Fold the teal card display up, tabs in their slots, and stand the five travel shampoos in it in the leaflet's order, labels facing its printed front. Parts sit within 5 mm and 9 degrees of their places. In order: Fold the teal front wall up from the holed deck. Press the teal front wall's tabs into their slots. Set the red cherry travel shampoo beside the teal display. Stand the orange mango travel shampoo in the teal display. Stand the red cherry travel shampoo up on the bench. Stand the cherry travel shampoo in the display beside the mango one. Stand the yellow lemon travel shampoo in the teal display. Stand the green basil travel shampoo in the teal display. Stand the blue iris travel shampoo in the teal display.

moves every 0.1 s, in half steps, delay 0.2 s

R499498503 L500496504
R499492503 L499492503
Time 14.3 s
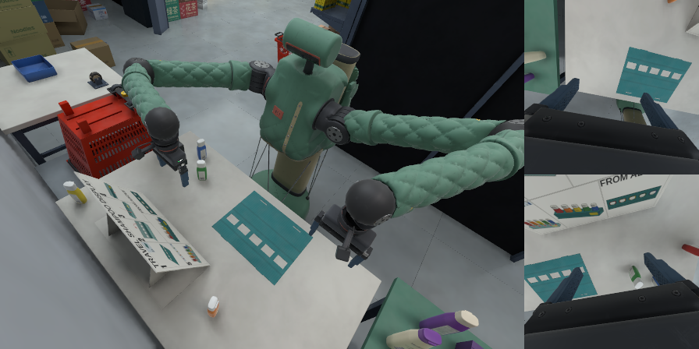C550 R447669384500600500425500566110e393643494 L564648316500600500425500566110e679588372

R499480503e502488492 L499478503e486480492
R502462503e502470492 L502462503e486462492
R502448503e502458492 L502448503e486450492
R500442504e504458491 L500442504e484450493
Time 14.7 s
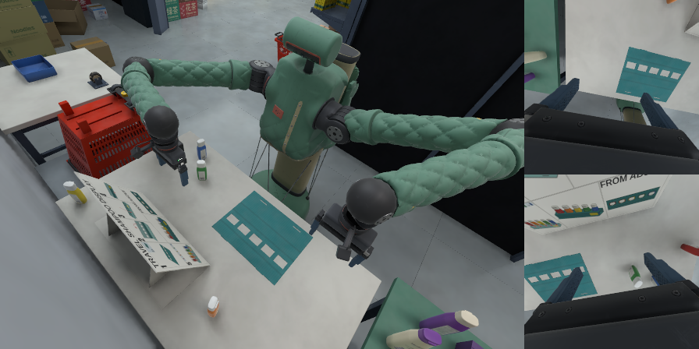C550 R447667384500600500425500566110e393641494 L564645316500600500425500566110e678587372

R499448503e504460491 L499446503e484452493
R499456503e504464491 L499454503e484456493
R499462503e502468492 L499460503e485458490
R501458502e502466492 L500458504e486456492
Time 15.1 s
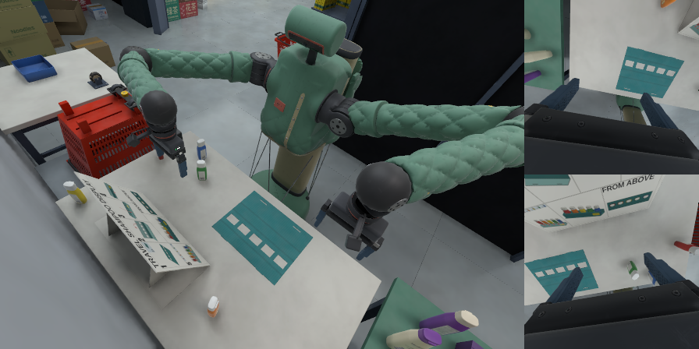C550 R447656384500600500425500566110e393631494 L564634316500600500425500566110e679577372

R501458502e502466492 L500458504e486456492
R500466504e502470492 L500464504e487460489
R500482504e500484493 Le486476487
hold
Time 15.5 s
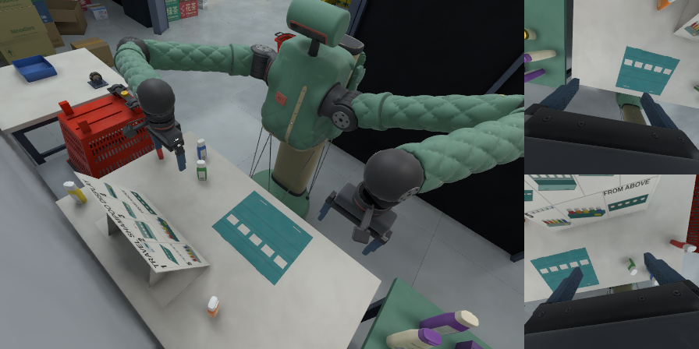C550 R447648384500600500425500566110e393623494 L564626316500600500425500566110e679568372

hold
hold
hold
hold
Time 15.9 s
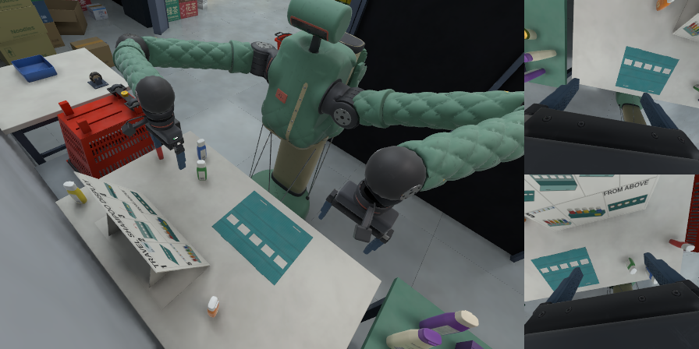C550 R447647384500600500425500566110e393620494 L564625316500600500425500566110e679566372

B492501505
B478504515
B463506526
B452508533
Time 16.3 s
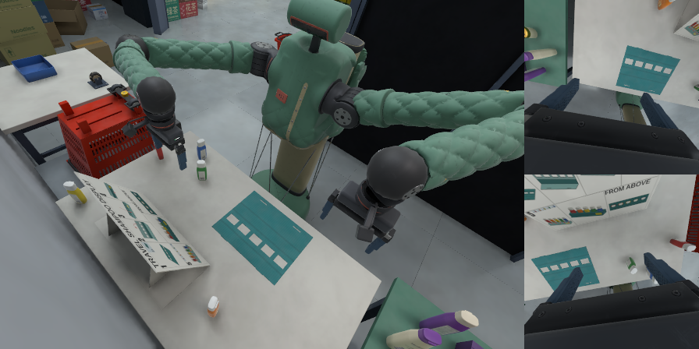C550 R449648383500600501424500565110e394620494 L567626317500600501424500565110e680566373

B447508537
B447508537
R490504499 B456507531
B469506522
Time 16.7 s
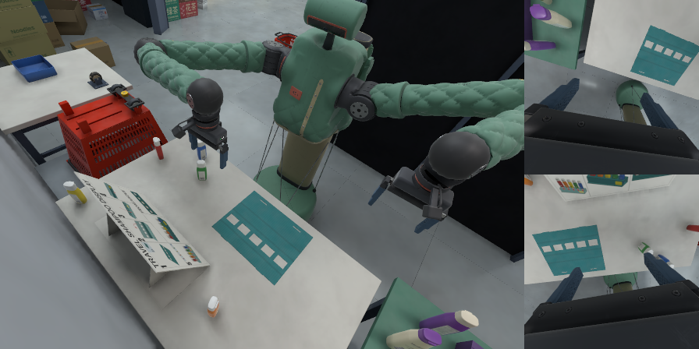C550 R481646386499600500418500557110e410619490 L604625332499600500418499557110e709567396

B484503511
hold
hold
hold
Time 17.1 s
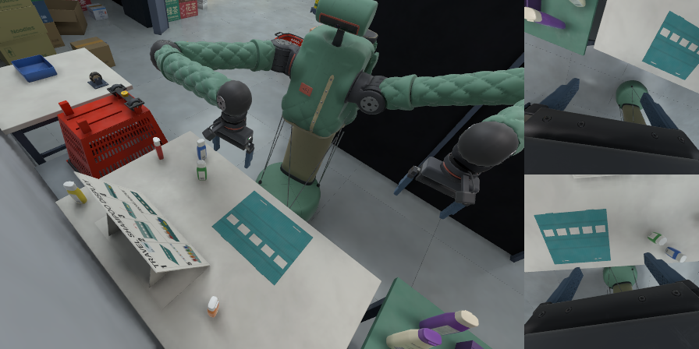C550 R494647388500600500415500553110e423621488 L620625340500600500415500553110e723565412

hold
L509490511
hold
hold
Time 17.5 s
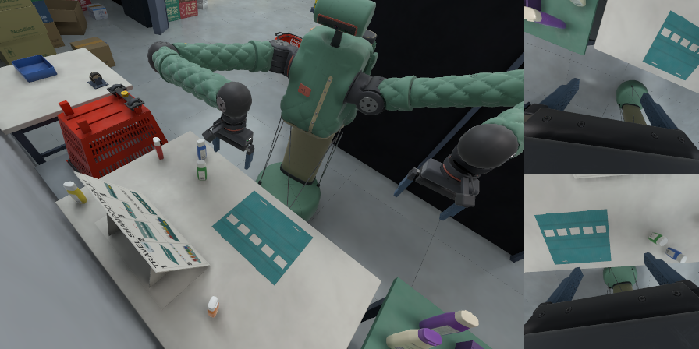C550 R495647388500600500415500553110e423620488 L621625340500600500415499553110e725566413

hold
hold
hold
hold
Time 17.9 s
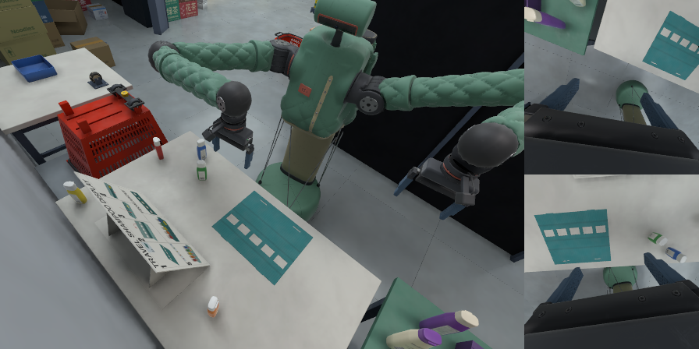C550 R494647388500600500415500553110e423620488 L620625340500600500415500553110e725565413

R500496504
L502496503
L504496502500498500500
L508494502
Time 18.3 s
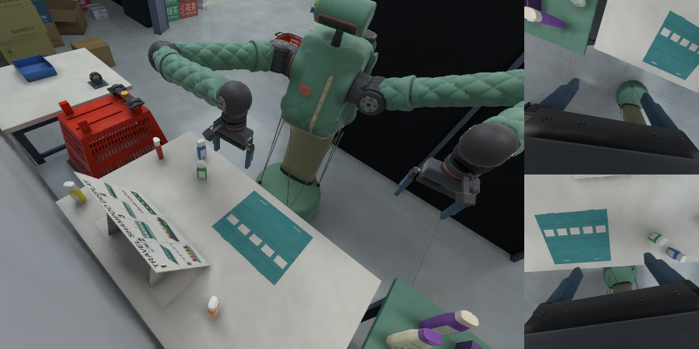C550 R494647388500600500415500553110e423620488 L621625340500600500415500553110e725566413

L512492505500498500500
L515492505499498503500
L517492506499496503500e500500500
L521492504501496502500
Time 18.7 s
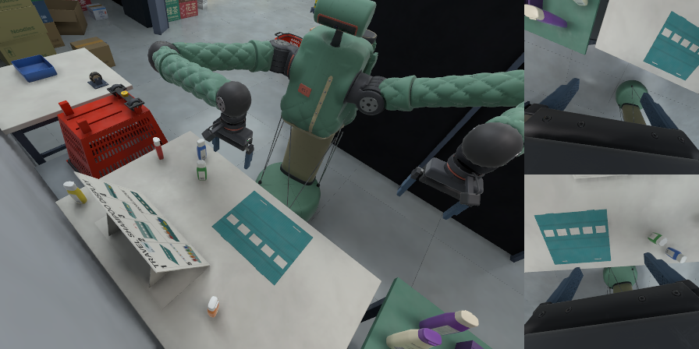C550 R494647388500600500415500553110e423620488 L623624340499600500415499552110e726566414

L521490504501494502500
L524492505501494502500
L526490505501494502500e506504503
L529492506501494502500e507504505
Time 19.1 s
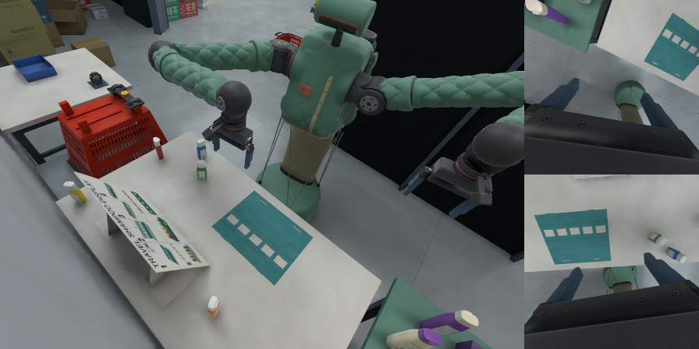C550 R494647388500600500415500553110e423620488 L627623340497600501413497549110e730568416

L529490506501494502500e509508504
L530492508501494502500e512512505
L530492508502494503500e513512506
L532494507502494503500e513514506
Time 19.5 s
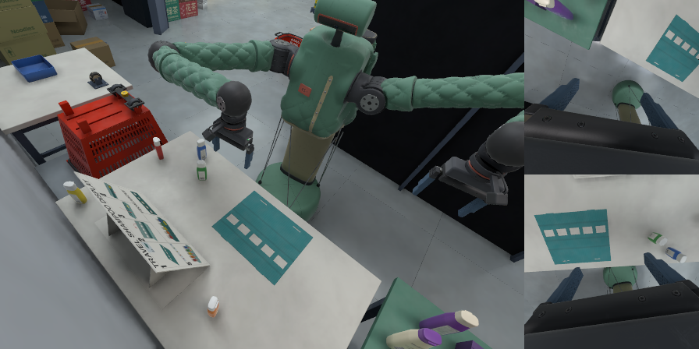C550 R494647388500600500415500553110e423620488 L633622341496600502411495545110e735571419

L535494508502494503500e516516507
L534494510502492503500e517518506
L534494510503492505500e517520506
L534498510503494505500e517524506
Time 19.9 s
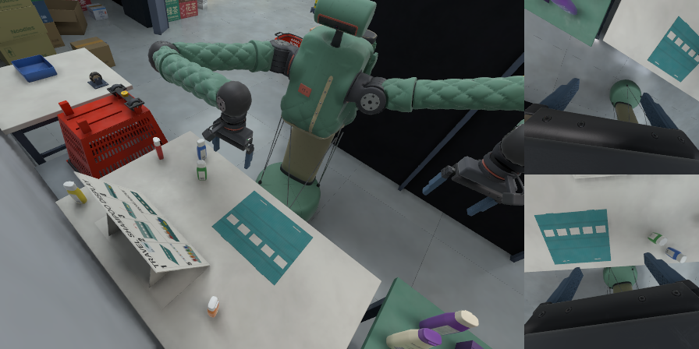C550 R494647388500600500415500553110e423620488 L640622342492600503409492541110e740576422

L532500511503494505500e516526504
L530500512503494505500e516526504
L529500511503494505500
L529502511503494505500
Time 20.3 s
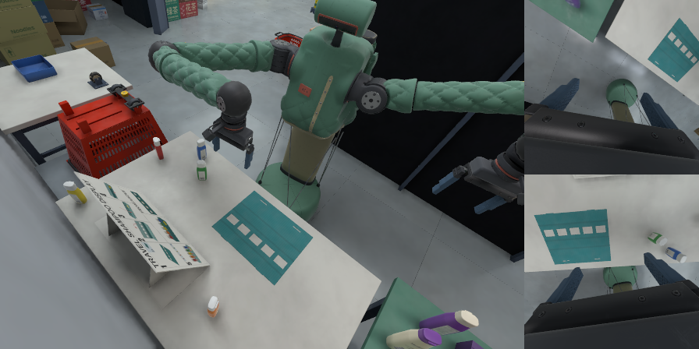C550 R494647388500600500415500553110e423620488 L647622343488599504408487536110e746582426

L528504512506494506500
L526504513506494506500
L521506513506496506500
L520506514504496507500e514542496
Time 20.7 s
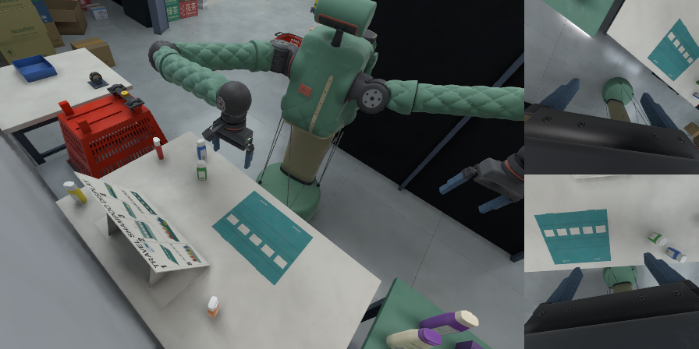C550 R494647388500600500415500553110e423620488 L653623345483598507407482531110e751590428

L517508513506496506500e511546491
L515510514506498506500e510548489
L510510513506498506500e506544487
L507508512506498506500e504548484
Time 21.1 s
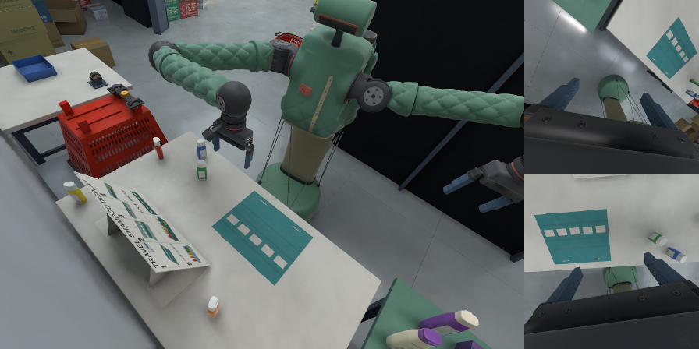C550 R494647388500600500415500553110e423620488 L657626347478597510407476528110e755599429

L503508512506500506500e500552477
L500510512506502506500e498556473
L497508511505502504500e497560471
L494508513505502504500e495566468
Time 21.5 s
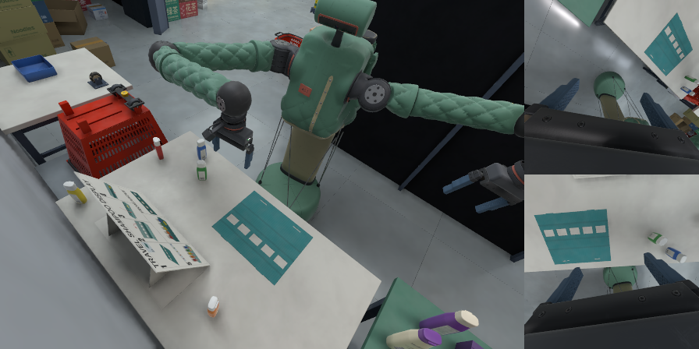C550 R494647388500600500415500553110e423620489 L658628348473595514408470526110e758608429

L489506513505502504500e491562466
L485506511506504506500e489566462
L483506510505504504500e486566460
L478504510505504504500e482562457
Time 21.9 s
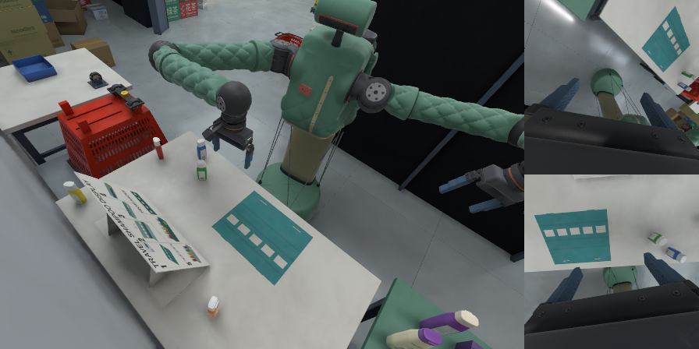C550 R494647388500600500415500553110e423620488 L657630350470594518410466526110e758616426

L477502511504506502500e479556457
L476496510504506502500e477548456
L473496509504506502500e474544455
L471496510504508502500
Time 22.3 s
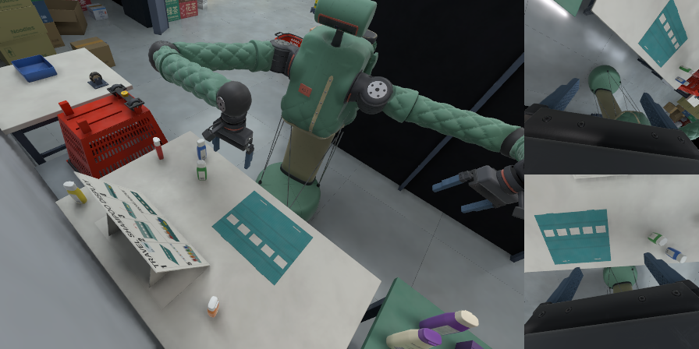C550 R494647388500600500415500553110e423620489 L652632351468592522412463528110e756626421

L469494511503508501500
L468492509501506502500e467534455
Re507502492 L468490509500506500500e468526456
L468490509502508499500e466522457
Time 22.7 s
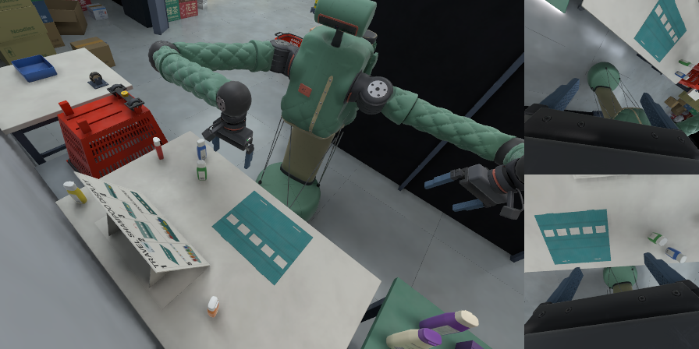C550 R494647388500600500415500553110e423620489 L646631353468591526414461532110e752632414

L465488511502508499500e462522450
Re507502489 L461490509502506496500e461514453
L464496505501504495500e466512457
L460494503500504496500e461510453
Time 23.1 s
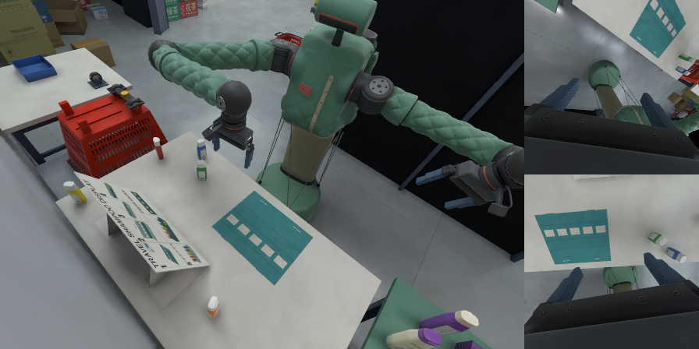C550 R494647388500600500415500553110e423619489 L639630354470591528415461536110e747636407

L456500500500504496500e459504454
Re506504490 L458506499499504494500e460502459
L452506498499504494500e455500455
Re506514487 L448506494496502493500e452498454
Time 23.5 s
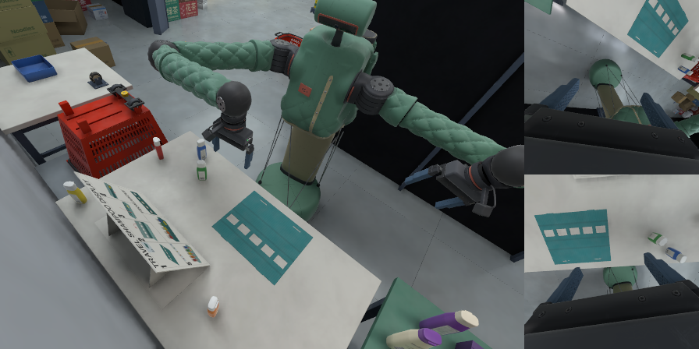C550 R494647388500600500415500553110e423619489 L631631353474592530415464538110e741637400

L444506491493502492500e450492458
L442506492492504493500e450492458
L439504494492504493500e443488454
L441504495492504493500e445486458
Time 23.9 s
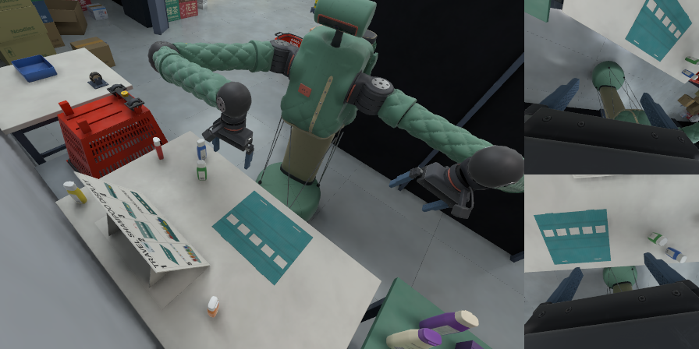C550 R494647388500600500415500553110e423620488 L620633351480594527414470541110e732635392

L441502495489504493500e446486460
L444500496489504493500e448482463
L445500497489504493500e447482464
L448498498490504494500e452478470
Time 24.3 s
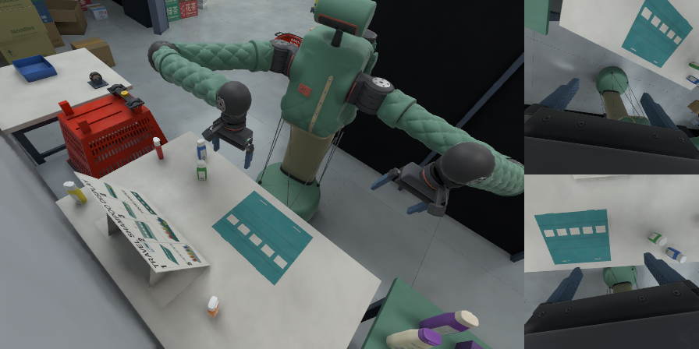C550 R494647388500600500415500553110e423620489 L608634349486597521414477545110e723632384

L451496499490504494500e453478472
L455494498490502494500e454480473
L459494501490502494500e453480474
L463496501490502494500e460480479
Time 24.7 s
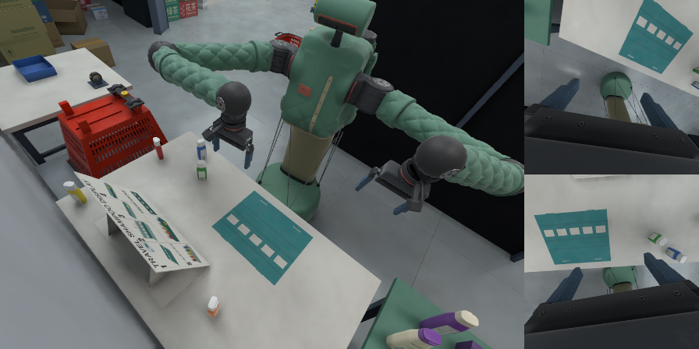C550 R494647388500600500415500553110e423620488 L597634348491599515414485549110e714627378

L466494501490502494500e461480481
L468492500491502496500e462480483
L470492501491502496500e465486483
L476494502493502495500e469486486
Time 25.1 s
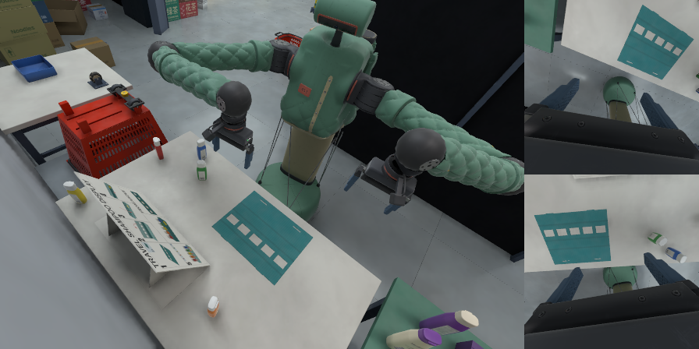C550 R494647388500600500415500553110e423620488 L589634347496600508414492551110e707622375

L479494503494502497500e472486488
L482494501495502499500e476486491
L485494502495502499500
L489494504496500498500
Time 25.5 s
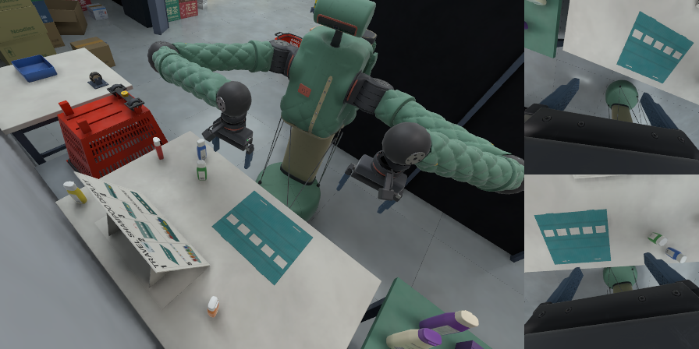C550 R494647388500600500415500553110e423620488 L584634347499600503415497552110e702618373

L490496503496500498500
hold
L498496504
hold
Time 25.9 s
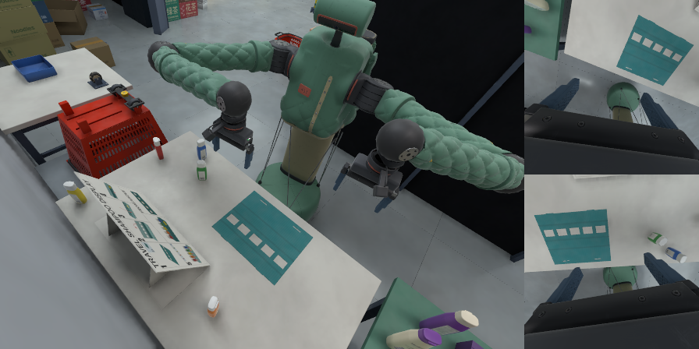C550 R494647388500600500415500553110e423620488 L582633347500600500415500553110e700616372

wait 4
L499494505
L500494507
hold
hold
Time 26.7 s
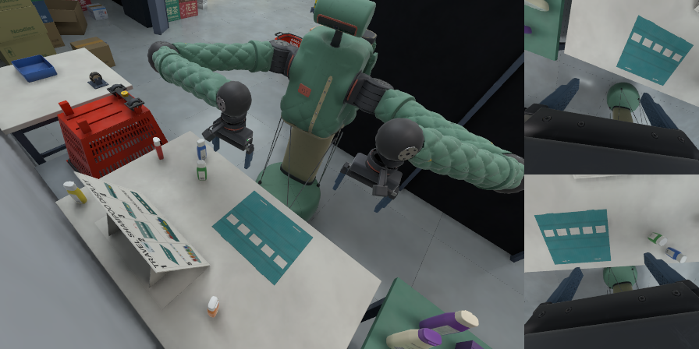C550 R494647388500600500415500553110e423620488 L582633347500600500415500553110e699616372

hold
R501506497500506500460e506500490 L491504505498500501500
R502518487500516500460e507492489 L482516508495502503500
R502538471500530500460e514486480 L466536513491502505500
R502556460500544500460e519504468 L451554515488504507500
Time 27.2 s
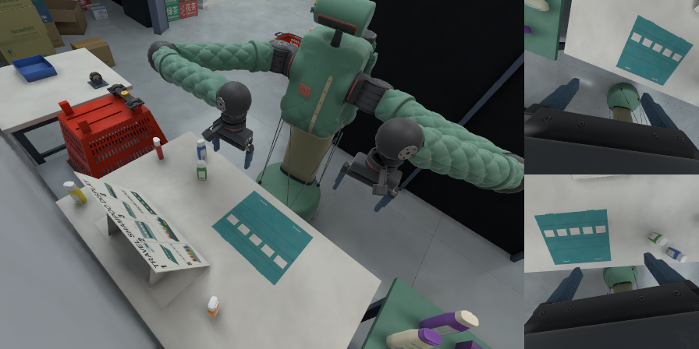C550 R494647387500600500416500554110e423620488 L581633347500600500415500553110e699616372

R502572448498556501460e523528456 L438570517485504511500
R501582439497562499460e526542450 L430578520482504513500
R504588435497566499470e530542448 L427582522480504514500
R505586437500568500500 L428580523480506514500
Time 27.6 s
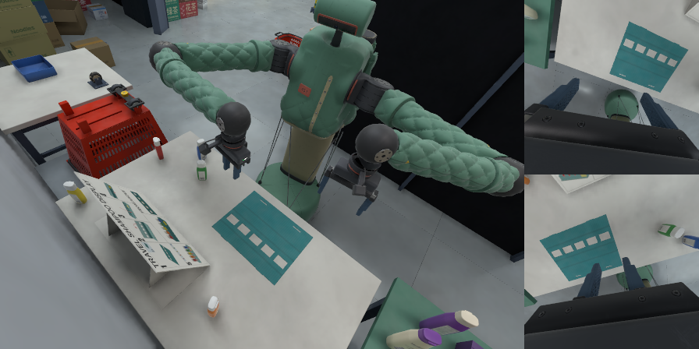C550 R495659379500600501436499577030e426619484 L572644350495600492416500555110e696619370

R505586437498568501500 L428580523482506513500e458534480
R505586437498566501500 L428580523482506513500e451532480
R502586436498566501500 L426580524481504516500e449538481
R503586438498566501500 L426580524481504516500e449544481
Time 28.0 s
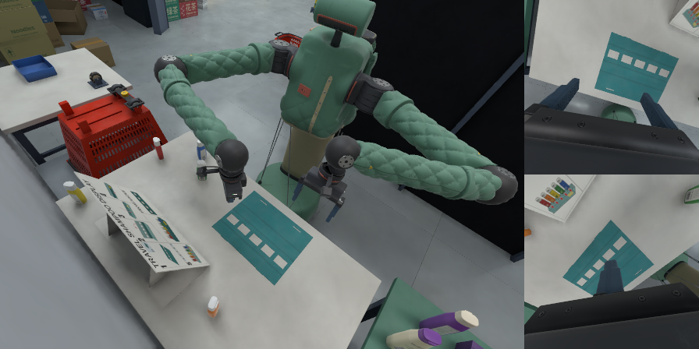C550 R496678364500600501480499598000e432627474 L557662353485597479418500558110e690625366

R504588440498568501500 L428582523483506515500
R503590442497568499500 L426580524483506515500
R503588457497562499500 L425582523481504516500
R502574471498552501500 L427580522481504516500e439552487
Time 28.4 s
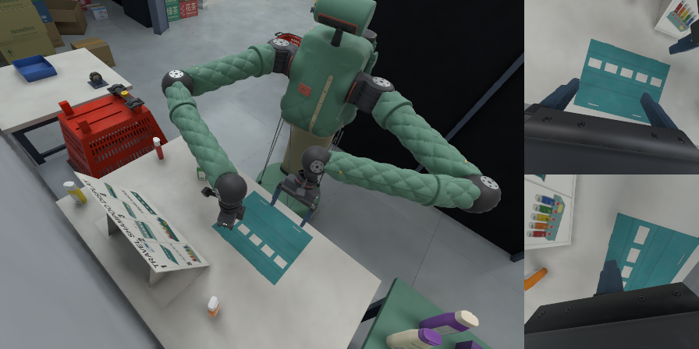C550 R497697351500600501528499596000e440635464 L542680357475591468420500561110e680633363

R501554486498538501500 L426582520481506516500e436552489
R501528497498522501500 L431580513481506516500e442556492
R499510503498510501500 L443574501483504515500
R499504503498504501500 L455564490485504511500
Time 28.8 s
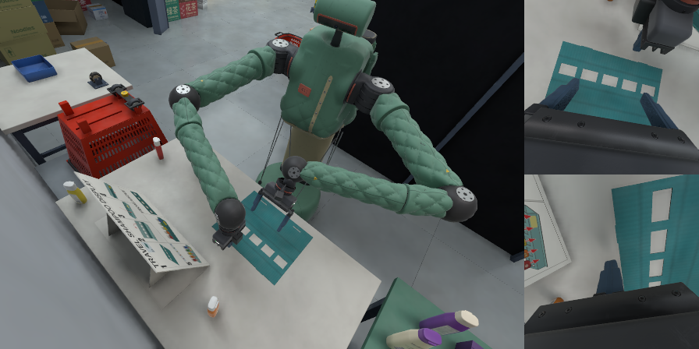C550 R497713343500600501562499579000e446645459 L526698361465583457423500563110e668643360

R501500502 L470546488491502508500
L482526489494502506500
L492510493
hold
